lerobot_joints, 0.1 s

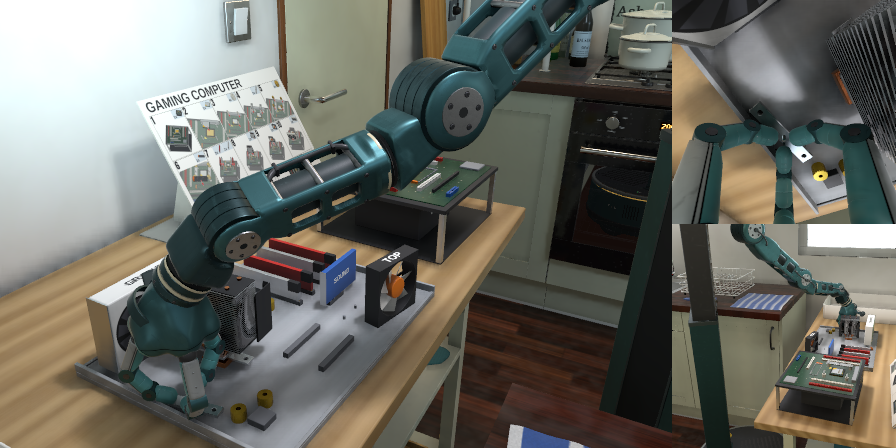R joints -24 43 33 -24 -41 -142, 607 209 12, 0 0 -100, -100 0 0, 15, tips 0 -16 136, 13 8 136, -13 8 136. Torso joints 734. Base. Camera 431 759 488, 0 -91 -41, -100 0 0
{"j1.pos": -24.5, "j2.pos": 42.7, "j3.pos": 33.0, "j4.pos": -23.6, "j5.pos": -40.9, "j6.pos": -142.3, "grip.pos": 10, "thumb_x.pos": 0.0, "thumb_y.pos": -16.3, "thumb_z.pos": 136.1, "index_x.pos": 13.4, "index_y.pos": 7.8, "index_z.pos": 135.8, "middle_x.pos": -13.2, "middle_y.pos": 7.6, "middle_z.pos": 135.7, "t1.pos": 734.0, "forward.pos": 0.0, "left.pos": 0.0, "turn_left.pos": 0.0}

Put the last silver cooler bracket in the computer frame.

{"j1.pos": -24.6, "j2.pos": 43.2, "j3.pos": 31.7, "j4.pos": -24.2, "j5.pos": -40.3, "j6.pos": -141.6, "grip.pos": 5, "thumb_x.pos": 0.0, "thumb_y.pos": -11.3, "thumb_z.pos": 137.1, "index_x.pos": 9.4, "index_y.pos": 5.8, "index_z.pos": 136.8, "middle_x.pos": -10.2, "middle_y.pos": 5.6, "middle_z.pos": 136.7, "t1.pos": 733.9, "forward.pos": 0.2, "left.pos": 0.0, "turn_left.pos": 0.0}
